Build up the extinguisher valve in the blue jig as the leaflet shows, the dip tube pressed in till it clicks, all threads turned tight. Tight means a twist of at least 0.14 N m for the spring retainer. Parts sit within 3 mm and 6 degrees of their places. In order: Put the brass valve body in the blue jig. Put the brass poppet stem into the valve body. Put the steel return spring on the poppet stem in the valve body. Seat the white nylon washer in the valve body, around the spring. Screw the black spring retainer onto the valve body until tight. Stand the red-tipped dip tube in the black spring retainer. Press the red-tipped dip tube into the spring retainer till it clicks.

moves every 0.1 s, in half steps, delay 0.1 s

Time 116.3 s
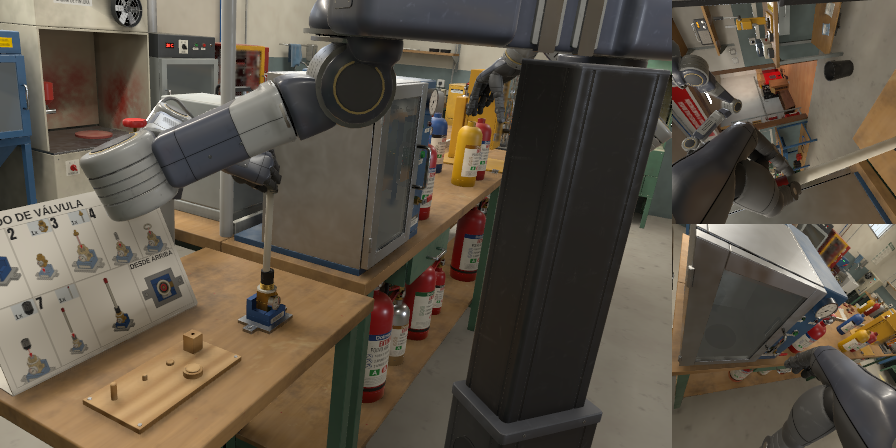C519 R592536579500600500464500593096t515488623i521606624m504606625r487607622l472604602e655533524 L473574517534555576408502540003t518470624i517447626m506455563r490457556l478458551e440545415

L500500497504500501500
L501500496506500502500
L501498496507500500500
L501500496507500500500
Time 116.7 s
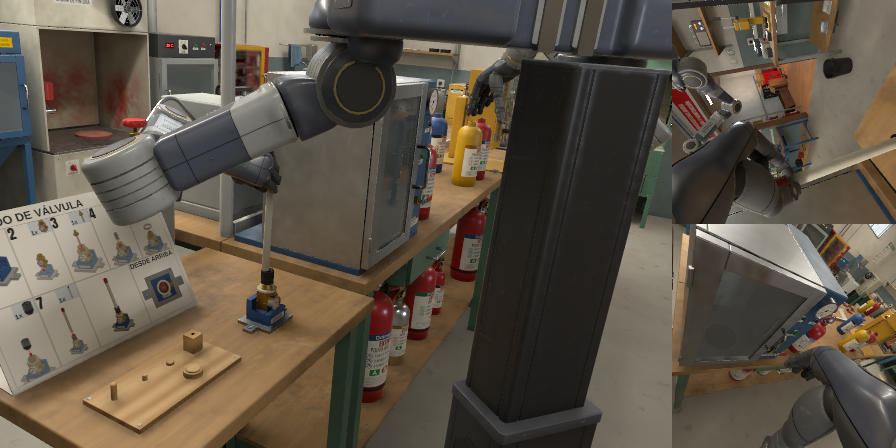C519 R592536579500600500464500593096t515488623i521606624m504606625r487607622l472604602e655533524 L473574516534552578408500540004t518470624i517447626m506455563r490457556l478458551e441546415

L499500494507500500500
hold
L501500496504500501500
hold
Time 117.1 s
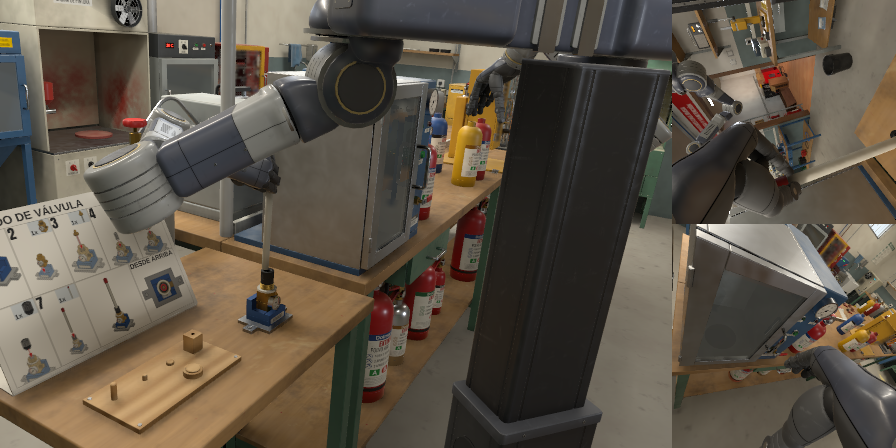C519 R592536579500600500464500593096t515488623i521606624m504606625r487607622l472604602e655533524 L473574516534549580408499540004t518470624i517447626m506455563r490457556l478458551e442548413

hold
L501498498
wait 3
L502500497
L505500496
